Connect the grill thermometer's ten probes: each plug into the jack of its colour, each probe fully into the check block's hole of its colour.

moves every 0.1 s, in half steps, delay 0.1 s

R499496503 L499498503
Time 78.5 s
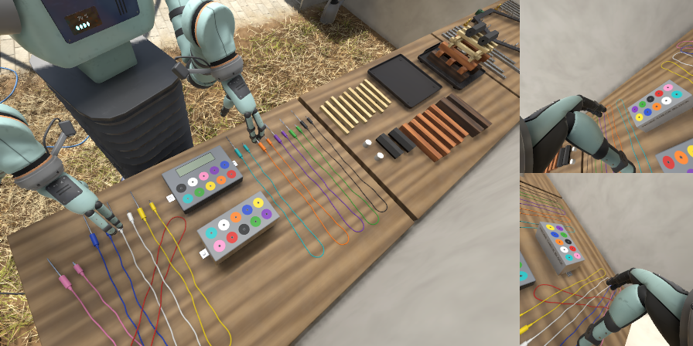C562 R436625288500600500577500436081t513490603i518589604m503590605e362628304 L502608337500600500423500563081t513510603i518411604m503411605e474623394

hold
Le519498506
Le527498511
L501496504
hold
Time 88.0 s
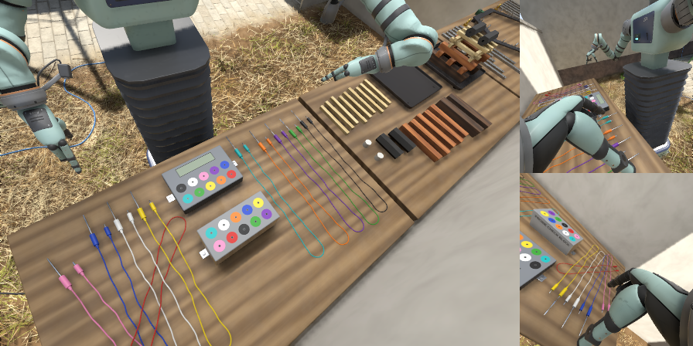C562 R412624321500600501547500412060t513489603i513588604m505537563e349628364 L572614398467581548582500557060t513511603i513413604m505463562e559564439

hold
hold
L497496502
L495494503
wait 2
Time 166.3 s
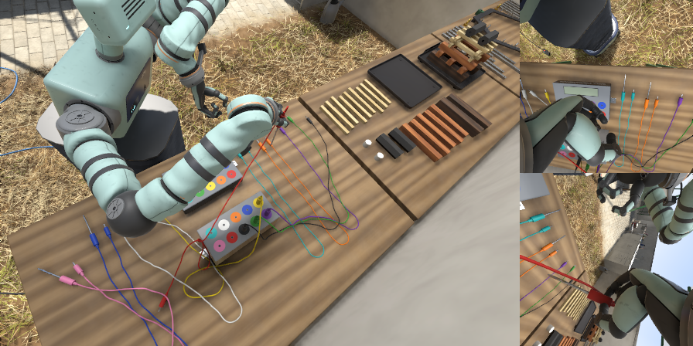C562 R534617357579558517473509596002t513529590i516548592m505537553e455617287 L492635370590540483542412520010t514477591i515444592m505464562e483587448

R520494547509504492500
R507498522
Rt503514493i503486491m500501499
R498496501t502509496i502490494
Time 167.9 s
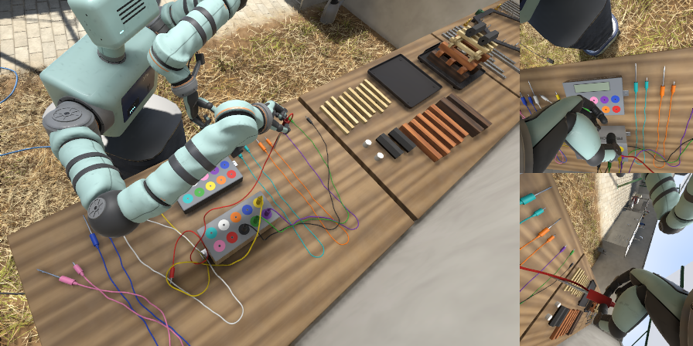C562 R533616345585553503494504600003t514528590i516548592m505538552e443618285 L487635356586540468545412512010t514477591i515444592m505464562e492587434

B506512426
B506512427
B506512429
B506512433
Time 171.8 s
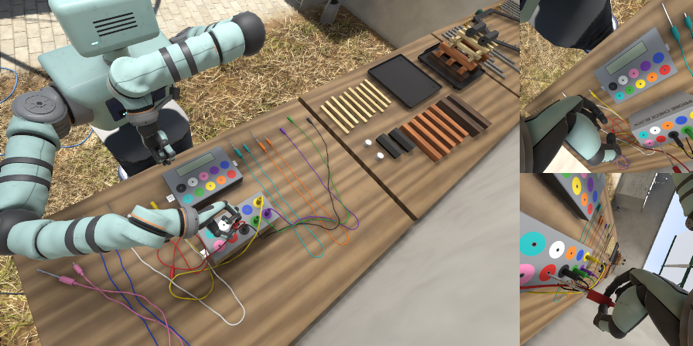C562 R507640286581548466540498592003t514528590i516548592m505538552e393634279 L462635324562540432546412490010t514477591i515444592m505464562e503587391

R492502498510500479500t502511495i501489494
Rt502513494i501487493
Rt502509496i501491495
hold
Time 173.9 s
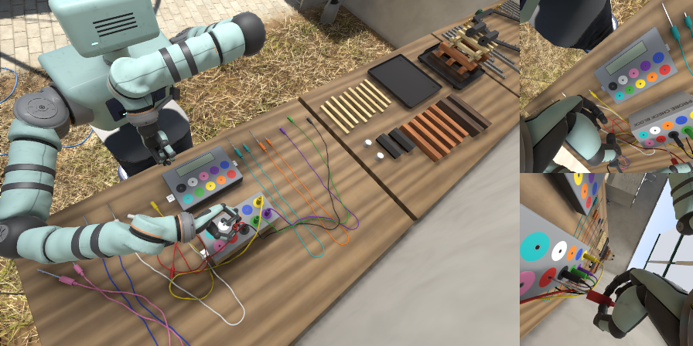C562 R507644287586540468539488591003t514528590i516548592m505538552e390643279 L462635323562540432546412490010t514477591i515444592m505464562e503587390

Rt503511495i502490494
Rt503513494i502488493
R498502501496500501500t504519490i504483488m500499501
R494510499486500505500t505523486i505479484
R493516497485500506500t504519490i503482487m500499500
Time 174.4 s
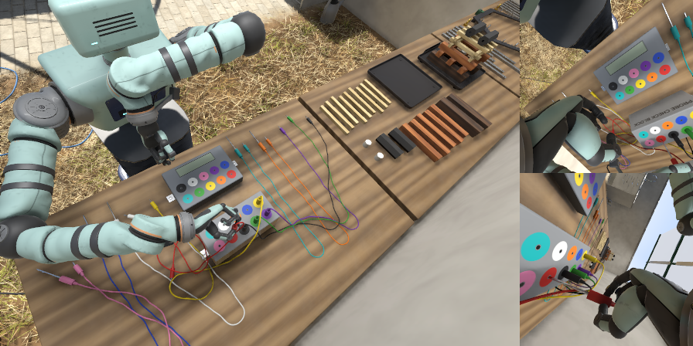C562 R507644287586540468539489591002t514528590i517548592m505538552e390643279 L462635324562540432546412490010t514477591i515444592m505464562e503587391

R494518499489500505500t503514493i503486491m500501499
R496518501t502511495i502488493
R499512503
R499508503499500503500
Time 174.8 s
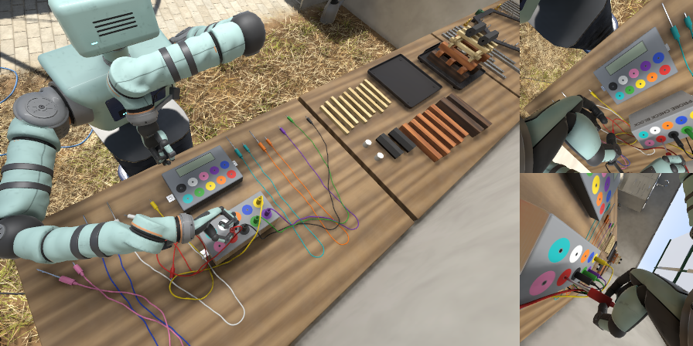C562 R506649286585540465539498592002t515528590i515548592m505538552e389643279 L462635324562540432546412490010t514477591i515444592m505464562e503587391

R499508503t502514493i502485490m500499501
R499514503t502517491i501483488
R498526501t502519489i502481486
R498530501t503521487i505480484
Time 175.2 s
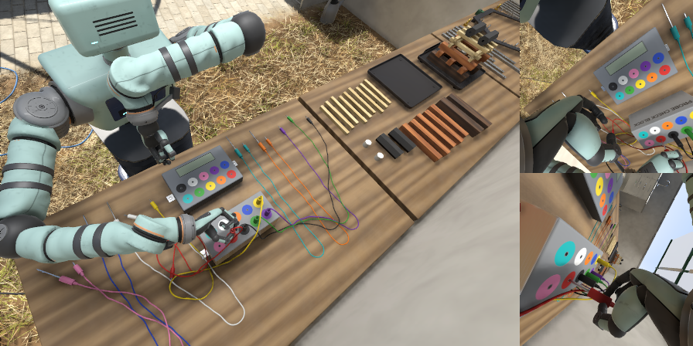C562 R506651286584540464539499592002t515528590i515548592m505538553e389644279 L462635324562540432546412490010t514477591i515444592m505464562e503587390

R498534504499500503500t504523485i505478482
R498532504t505523484i506477481
R498526501
R498522501
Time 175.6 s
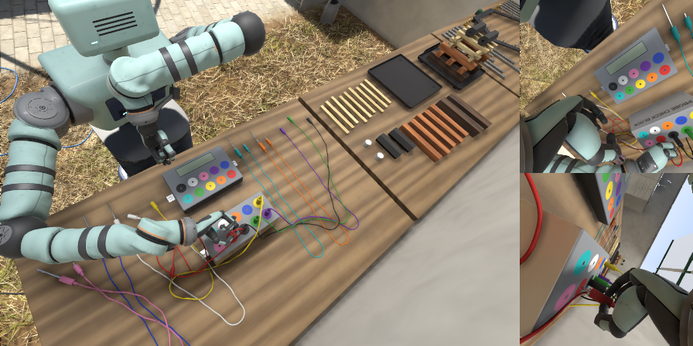C562 R506657286584541464539499592001t513529590i515548592m505538553e389647279 L462635324562540432546412490010t514477591i515444592m505464562e503587390

R498518504499500503500
R498516504
R498516504
R498514504
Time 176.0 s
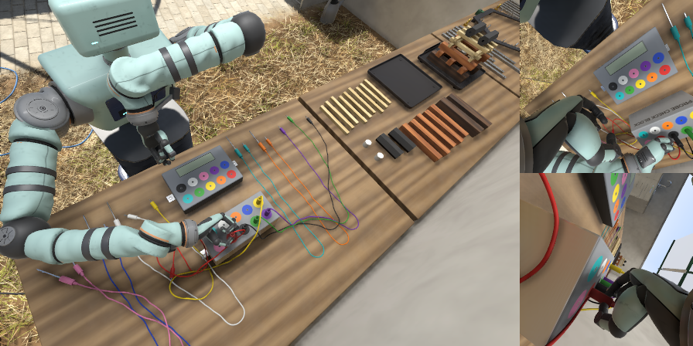C562 R506660286584542464539500592001t514529590i515548592m505538553e389648279 L462635324562540432546412490010t514477591i515444592m505464562e503587390

hold
hold
R499504503498498504500t503518489i504481487
R499496503499498506500t501507497i501493497
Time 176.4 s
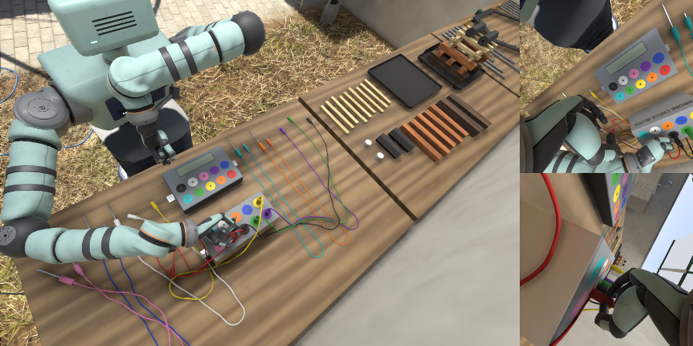C562 R506660286584542464539499592001t513529589i515548592m505538553e389648279 L462635324562539432546412490010t514477591i515444592m505464562e503587390

Rt500499500i500499500
R495494503t500499500i500501500
R486482507t500498499i500501499
R470468509499500503500t500498499i500501499
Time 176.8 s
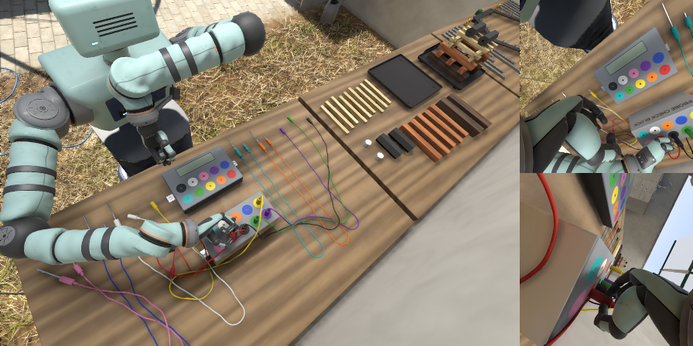C562 R506660286583544465539501592004t514527590i515550593m505538553e389647279 L462635323562540432546412490010t514477591i515444592m505464562e503587390

R437470499506502513500t499495500i499506499m500500501
R411486486515504526500t500496501i499506499m500499505
R402500477523506538500t501498501i500504499m500500505
R406508472530506547500i500501500m500500505
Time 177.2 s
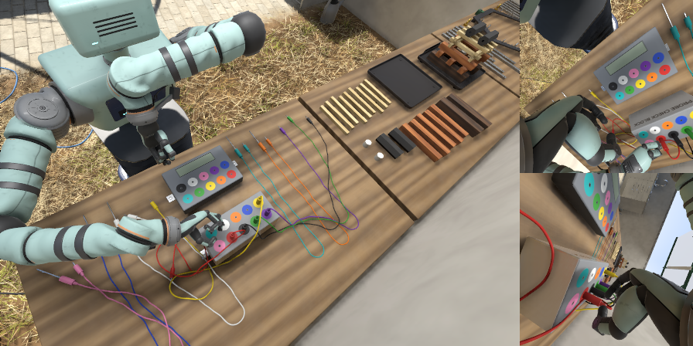C562 R493656285577553466540500592010t513523590i514555592m505537554e379641278 L462635324562539432546412490010t514477591i515444592m505464562e503587391

R413512472533506552500m500500505
R420512475533508552500
R423512475532508554500m500500503
R424512474532506554500
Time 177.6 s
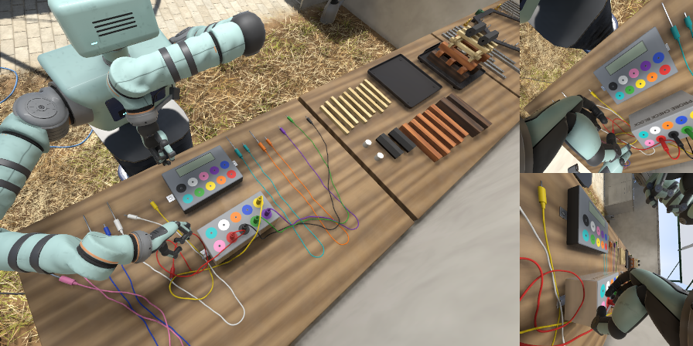C562 R472660279550584479546494588011t514523590i514556592m505537561e370633278 L462635323562540432546412490010t514477591i515444592m505464562e503587391

R425514476533506552500m500500501
R427514475532508551500
R427516475530508552500
R424518474532506554500
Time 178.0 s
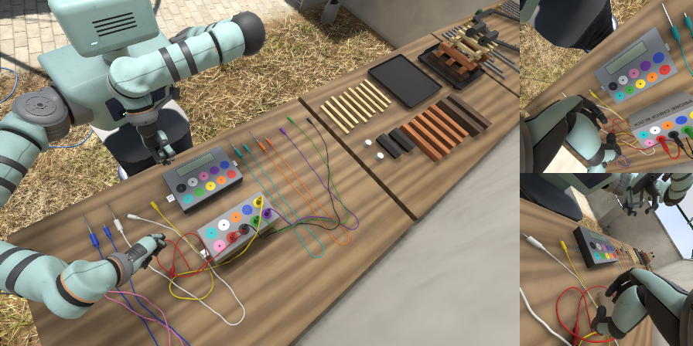C562 R454664273514599500554492584011t514523590i514556592m505537562e371629278 L462635323562540432546412490010t514477591i515444592m505464562e503587391

R420520475532506554500
R417522474532508554500
R412526470530508552500
R412530470527506547500
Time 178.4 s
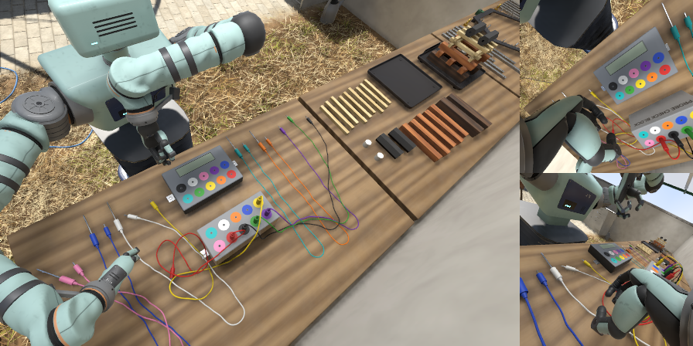C562 R436669267476594524561495579011t514523590i514556592m505537562e374628278 L462635324562540432546412490010t514477591i515444592m505464562e503587391

R429528478520504533500
R451522488511502519500
R473512496
hold
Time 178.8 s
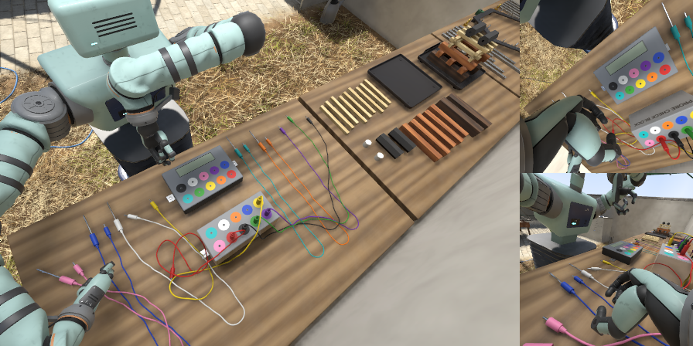C562 R419675262455580539564498577011t514523590i514556592m505537562e376630278 L462635323562540432546412490010t514477591i515444592m505464562e503587391

hold
hold
hold
hold
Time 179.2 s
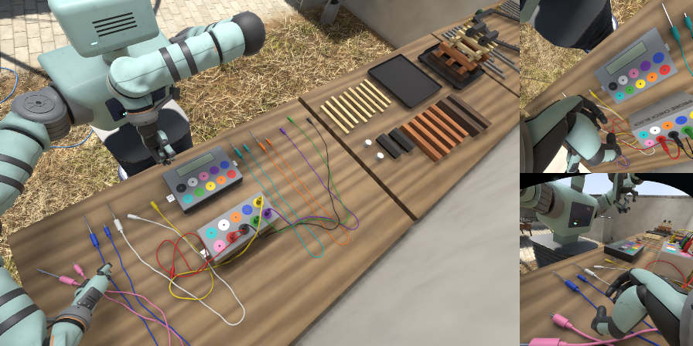C562 R418676262454580539564499577011t514523590i514556592m505537562e377630278 L462635323562540432546412490010t514477591i515444592m505464562e503587391

R499498506
L499498503
R501498504
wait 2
L499496503 B500499500
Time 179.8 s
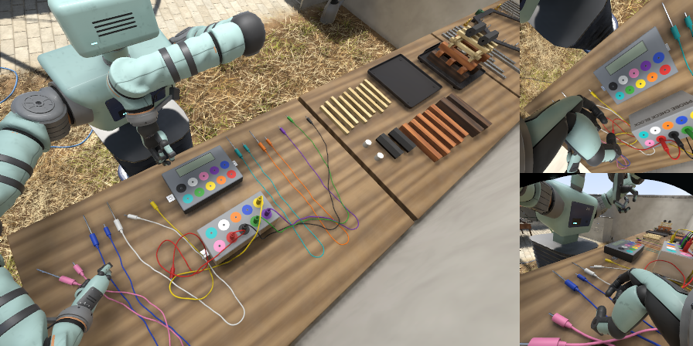C562 R418676262454580539564499577011t514523590i514556592m505537562e377630278 L462635323562540432546412490010t514477591i515444592m505464562e503587390

B500490500
B499476500
B498465501
B498463501
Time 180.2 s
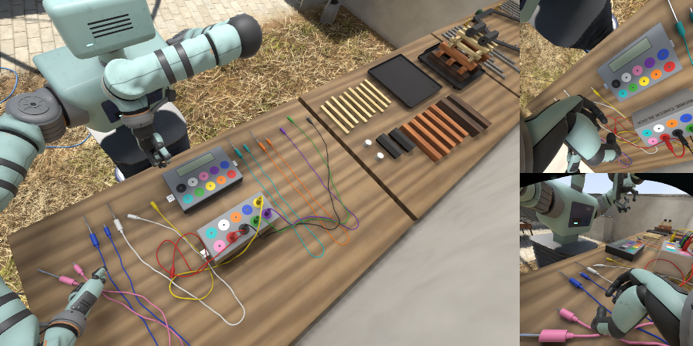C562 R414676258454580539564500577011t514523590i514556592m505537562e373630275 L459635320561540432547412491010t514477591i515444592m505464562e499587387

B499471501
B500486500
hold
hold
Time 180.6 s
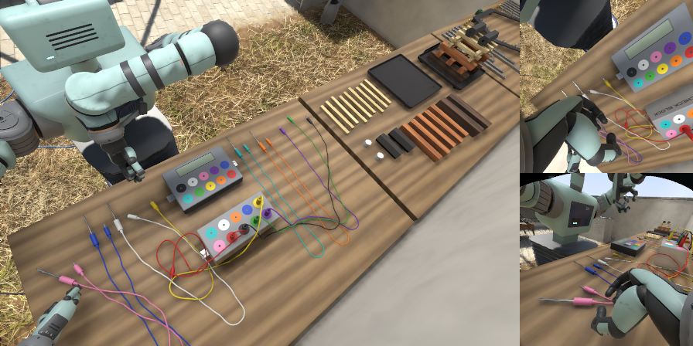C562 R405677249455580540564498577011t514523590i514556592m505537562e364630266 L448635311562540432545411490010t514477591i515444592m505464562e490587380

hold
hold
hold
R497498502
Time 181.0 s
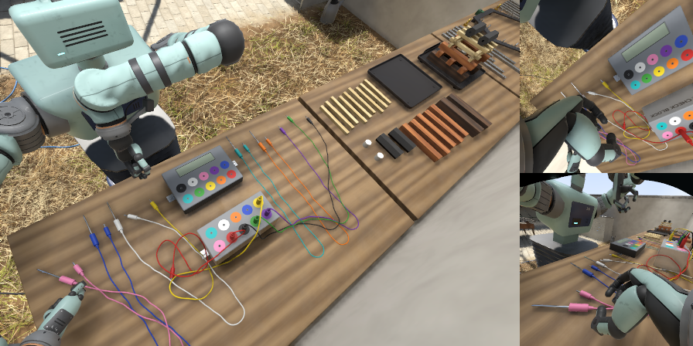C562 R406676251454580539564499577011t514523590i514556592m505537562e364630267 L450635312562540432546412490010t514477591i515444592m505464562e490587380

hold
hold
hold
R505498511500486500500 L508492509500490500500
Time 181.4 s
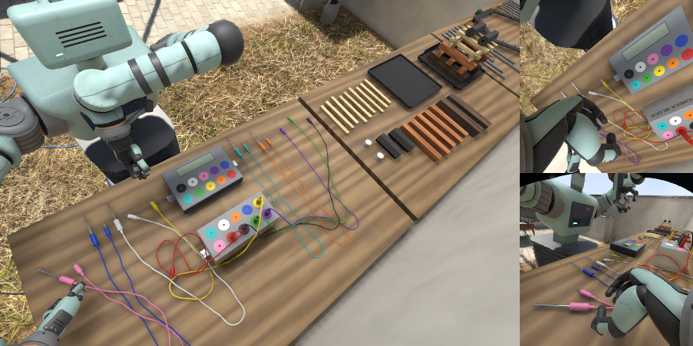C562 R406676251454580539564499577011t514523590i514556592m505537562e364630267 L450635313562540432546412491010t514477591i515444592m505464562e490587380

R512502518499472498500 L520488515500480500500
R520504525497458499500 L530488523500472500500
R519508528497450499500 L534490525500468500500
R511514527499462498500 L530500523500476500500
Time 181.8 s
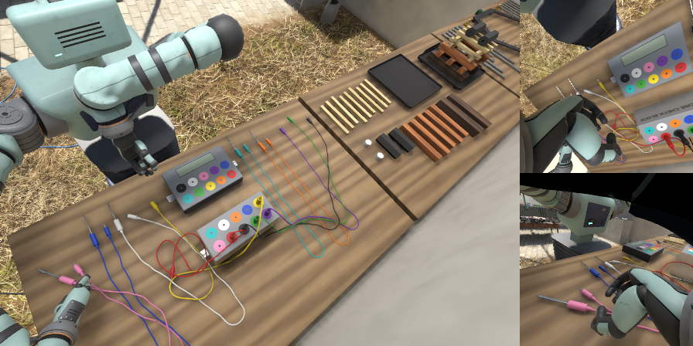C562 R409678254446580526543500590011t514523590i514556592m505537562e370628267 L455633316572540443547412498010t514477591i515444592m505464562e490585382

R500518522499478498500 L521510517500486500500
R496512515499490498500 L510508510
R497502507
hold
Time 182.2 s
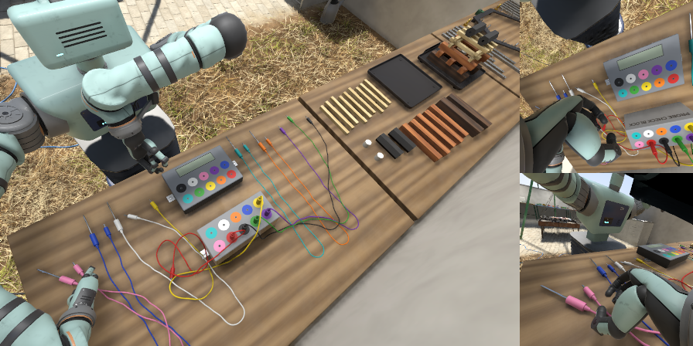C562 R409681257444581517529500596011t514523590i514556592m505537562e373628267 L459635319577540450547412502010t514477591i515444592m505464562e491585383

hold
R489518505499500498500
R475538505497502495500
R470532506
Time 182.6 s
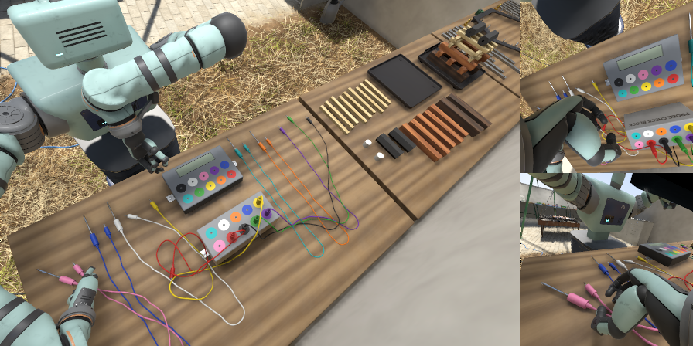C562 R408684257445582517529500596011t514523590i514556592m505537562e372629267 L460635319577540450547412502010t514477591i515444592m505464562e491585383

R471516507
R473504511
R477498513
R481502511
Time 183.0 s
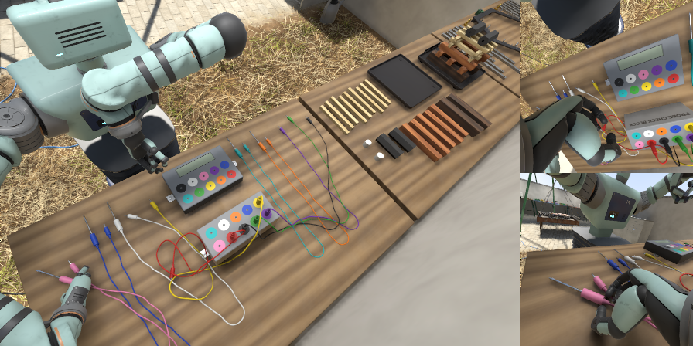C562 R402688258446583516530500596011t514523590i514556592m505537562e364631266 L459635319577540450547412502010t514477591i515444592m505464562e491585383

R484506508
R491504504
hold
hold
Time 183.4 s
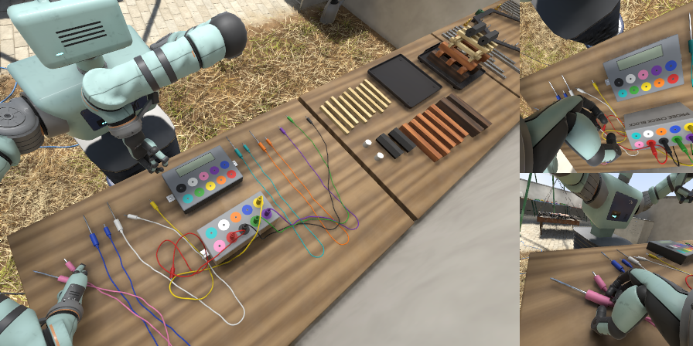C562 R400689259446583517530500595010t514523590i515555591m506537562e361631267 L459635319577540450547412502010t514477591i515444592m505464562e491585383

Rt500502500i500498501
Rt500505500i500496501
hold
Ri500501500
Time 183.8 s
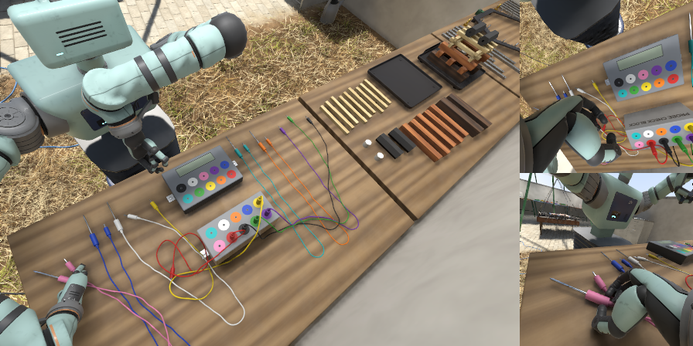C562 R400689259446583517530500595007t514526590i515554591m506537562e361631267 L459635319577540450547412502010t514477591i515444592m505464562e491585383

hold
Rt500499499i500498499
R497502502t501504497i501492498m500500498
Rt501511494i502486494m500500497
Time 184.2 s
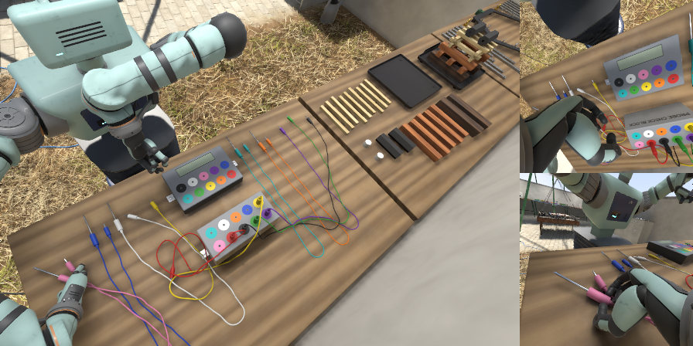C562 R399689259446583517530500595006t514527590i515554590m506537562e361632267 L459635319577540450547412502010t514477591i515444592m505464562e491585383

Rt502515492i503484492
Ri503485493m500500497
R501496502500500500500
R508472504502500496500t502514492i503485492m500500497
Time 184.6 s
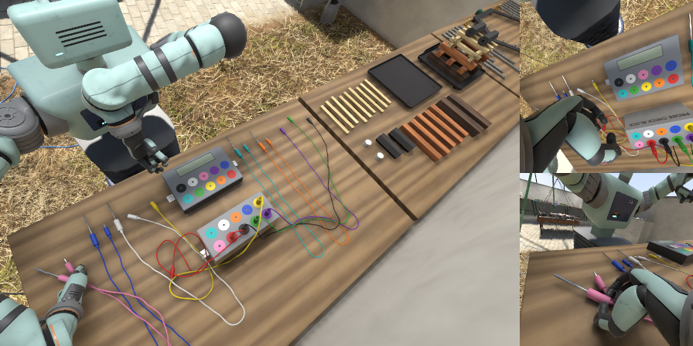C562 R399689259446583517530500595002t515529589i515550590m506537558e361632267 L459635319577540450547412502010t514477591i515444592m505464562e491585383

R521444510504500492500t502516491i503484491
R551426521514500478500m500500497
R578422529526500463500
R590424533530502451500
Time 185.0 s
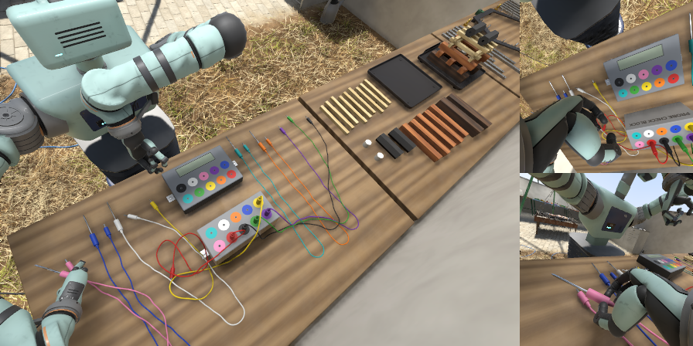C562 R408677262457587524529489595002t515529590i516550591m506537555e362628267 L459634319577540450547412502010t514477591i515444592m505464562e491585383

R596428534528504445500m500501498 L501498502
R596432534525510444500
R596434534519514443500
R597434536511518442500
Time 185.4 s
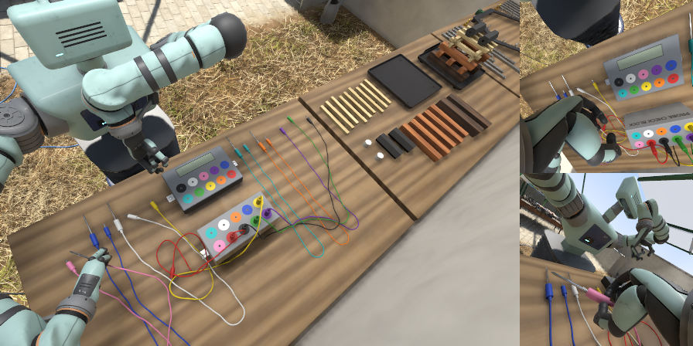C562 R430662269496591542522460589002t515529590i516550591m506538553e367630267 L459635319577540450547412502010t514477591i515444592m505464562e491585383

R598434537504522442500
R599434539495524443500
R601434538485524445500
R601436538475524449500
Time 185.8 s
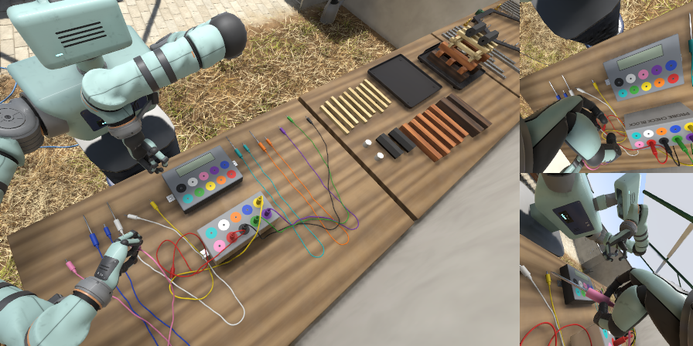C562 R454648276539583538516453587002t515529590i516550591m506538553e369632267 L459635319577540450547412502010t514477591i515444592m505464562e491585383

R601438538469522451500
R601438538460518452500
R601438538454516457500
R601438538453512462500
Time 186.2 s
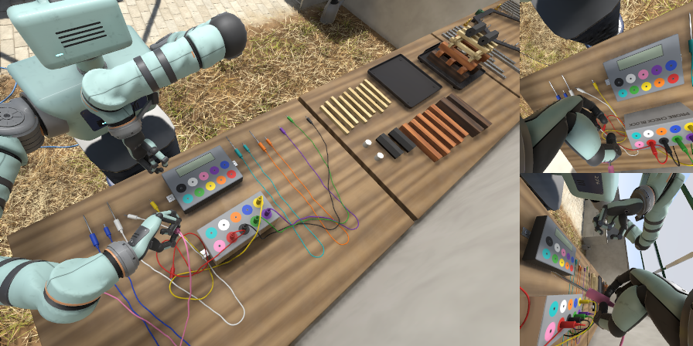C562 R477634283571570510514472595002t515529590i516550591m506538553e375630267 L459635319577540450547412502010t514477591i515444592m505464562e491585383

R595442537454506468500
R576454530462504475500
R555468523473504485500
R528482513487502492500
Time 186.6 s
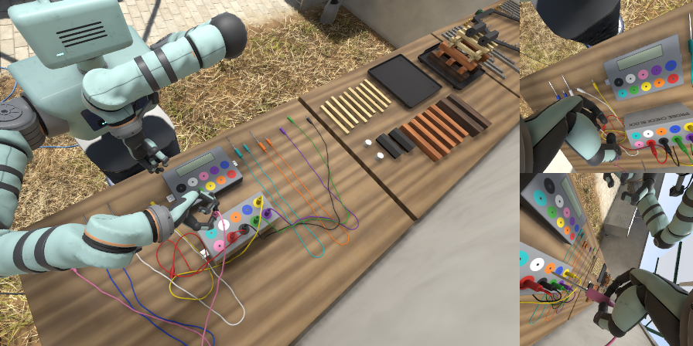C562 R496623289583554488515498599002t515529590i516550591m506538553e388623271 L460635319577540450547412502010t514477591i515444592m505464562e491585383

R508492504495500496500
hold
hold
hold
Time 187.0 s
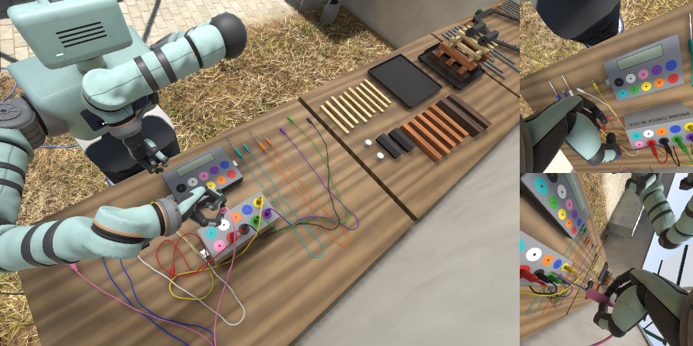C562 R498622290585551486515502599002t515529590i516550591m506538553e391621273 L459635319577540450547412502010t514477591i515444592m505464562e491585383

hold
hold
R498498501
hold
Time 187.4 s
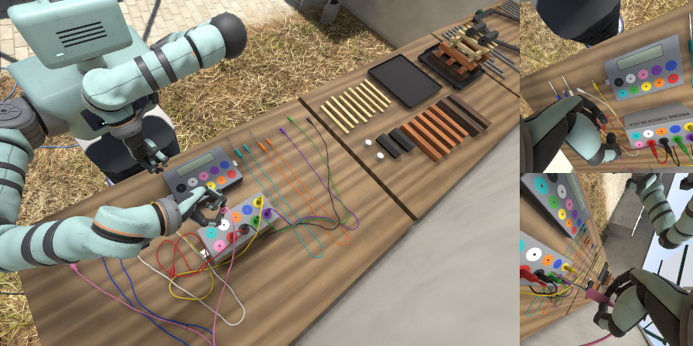C562 R499622290585551486515502599002t515529590i516550591m506538553e391621273 L460635319577540450547412502010t514477591i515444592m505464562e491585383

hold
R499496503
hold
hold
B500504496
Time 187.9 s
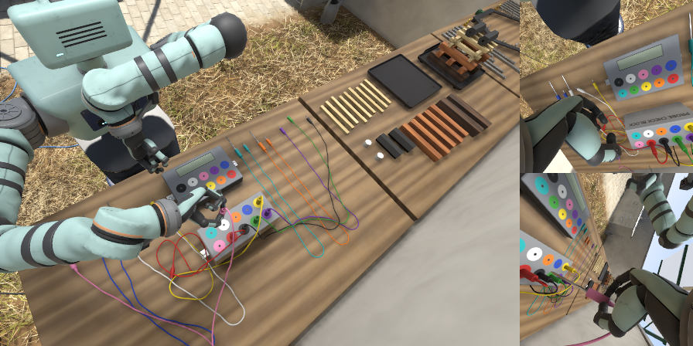C562 R499622289585551486515502599002t515529590i516550591m506538553e391621273 L460635319577540450547412502010t514477591i515444592m505464562e491585383

B500515483
B500531467
B501544454
B502551446
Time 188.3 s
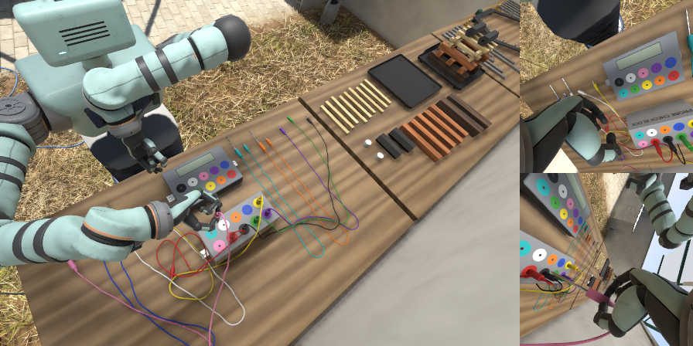C562 R496622287584551480522502597002t515529590i516550591m506538553e390621277 L459635319573540445547412499010t514477591i515444592m505464562e495585383

B502552445
B501547450
B501536461
B500522476
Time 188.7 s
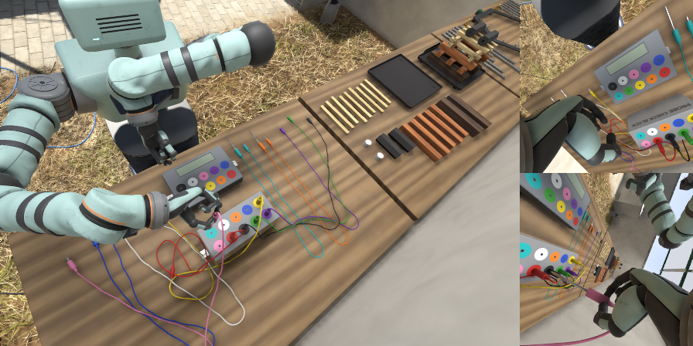C562 R495622286579552467538502593002t515529590i516550591m506538553e386621293 L463635324563540434547412492010t514477591i515444592m505464562e507585379

hold
hold
hold
hold
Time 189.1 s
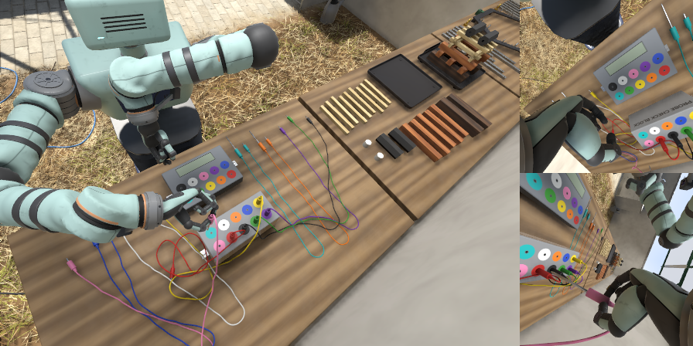C562 R492622285578551465540502592002t515529590i516550591m506538553e385621297 L462635324562540432546412490010t514477591i515444592m505464562e510585378

hold
hold
hold
hold
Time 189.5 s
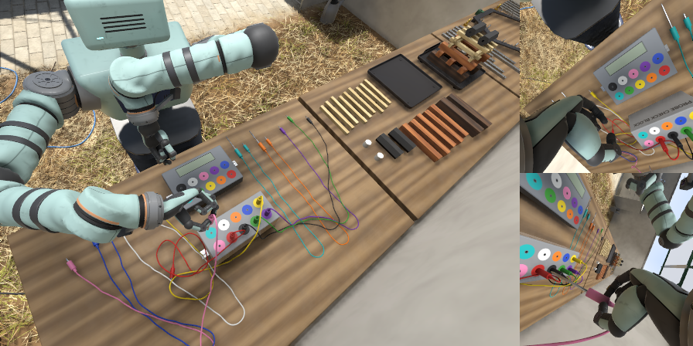C562 R493622285578551465540502592002t515529590i516550591m506538553e385621297 L463635324562540432546412490010t514477591i515444592m505464562e510585378

hold
R508520494
R520544487
R525558480
